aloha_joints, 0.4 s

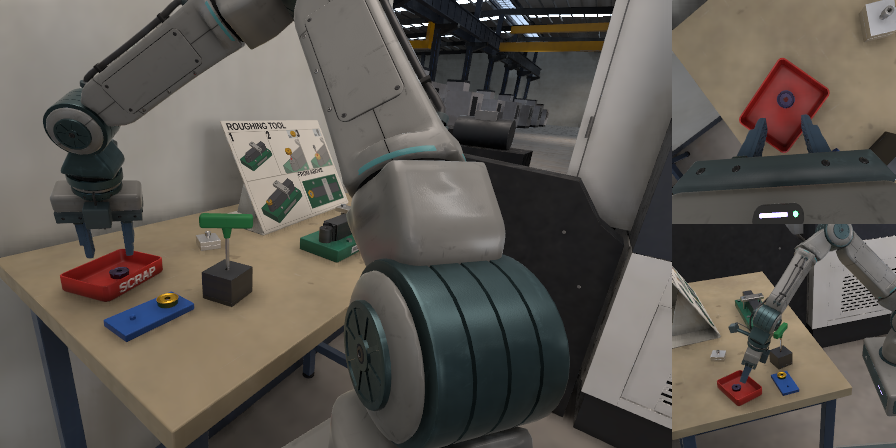R joints 21 40 51 104 -62 47 -102, 617 116 74, 33 -8 -94, -28 -96 -2, 46. Torso joints 519. Base. Camera -47 198 338, 71 -62 -32, -63 -77 8
[0.368, 0.706, 0.885, 1.810, -1.076, 0.820, -1.783, 0.42, 0.519, 0.000, 0.000, 0.000]

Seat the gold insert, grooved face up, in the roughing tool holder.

[0.428, 0.508, 0.905, 2.122, -1.049, 0.724, -1.524, 0.42, 0.519, 0.000, 0.000, 0.000]
